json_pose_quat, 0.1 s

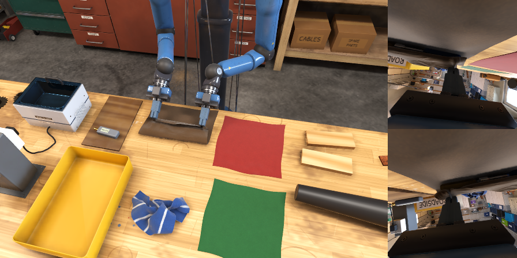R 452 -191 933, 88 -7 -46, 9 100 1, 2. L 468 17 933, 88 -10 -47, 11 99 -2, 2. Camera 1181 131 1799, -61 -13 -78, -16 99 -4
{"right": {"position": [0.452, -0.191, 0.933], "rotation": [0.517, 0.040, 0.855, -0.017], "gripper": 0.002}, "left": {"position": [0.468, 0.017, 0.933], "rotation": [0.516, 0.040, 0.855, -0.035], "gripper": 0.002}}

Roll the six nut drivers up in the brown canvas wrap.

{"right": {"position": [0.446, -0.197, 0.927], "rotation": [0.517, 0.040, 0.854, -0.027], "gripper": 0.000}, "left": {"position": [0.462, 0.022, 0.926], "rotation": [0.517, 0.040, 0.854, -0.024], "gripper": 0.000}}
